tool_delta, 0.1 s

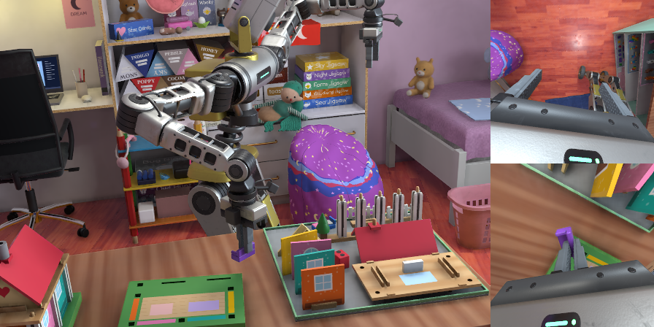R -42 711 1270, 0 100 0, 71 0 -70, 8. L 422 457 2093, 0 100 0, -37 0 -93, 110. Base. Camera 1608, -2 36 93, 100 6 0

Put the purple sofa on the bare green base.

R462507501500500519492 L500500500 B500500500
